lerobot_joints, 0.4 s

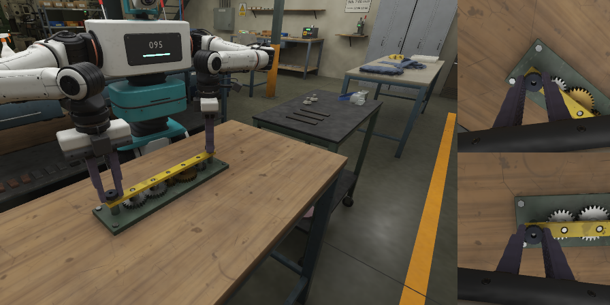R joints 77 57 -74 100 -96 96 -137, 467 -310 75, 0 0 -100, 4 100 0, 27. L joints 85 16 -85 97 -95 94 137, 420 16 75, 0 0 -100, 83 -56 0, 27. Torso joints 377. Base. Camera 1001 -416 443, -66 58 -48, 66 76 2
{"right_j1.pos": 76.8, "right_j2.pos": 57.4, "right_j3.pos": -73.9, "right_j4.pos": 99.8, "right_j5.pos": -96.0, "right_j6.pos": 96.0, "right_j7.pos": -136.8, "right_grip.pos": 21, "left_j1.pos": 84.8, "left_j2.pos": 16.1, "left_j3.pos": -85.3, "left_j4.pos": 97.4, "left_j5.pos": -94.7, "left_j6.pos": 94.1, "left_j7.pos": 136.6, "left_grip.pos": 21, "t1.pos": 376.9, "forward.pos": 0.0, "left.pos": 0.0, "turn_left.pos": 0.0}

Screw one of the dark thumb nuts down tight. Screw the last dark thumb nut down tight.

{"right_j1.pos": 76.2, "right_j2.pos": 57.5, "right_j3.pos": -73.3, "right_j4.pos": 100.0, "right_j5.pos": -96.4, "right_j6.pos": 96.0, "right_j7.pos": -86.5, "right_grip.pos": 0, "left_j1.pos": 85.5, "left_j2.pos": 16.3, "left_j3.pos": -86.5, "left_j4.pos": 97.6, "left_j5.pos": -94.3, "left_j6.pos": 92.9, "left_j7.pos": 86.9, "left_grip.pos": 0, "t1.pos": 378.8, "forward.pos": 0.0, "left.pos": 0.0, "turn_left.pos": 0.0}
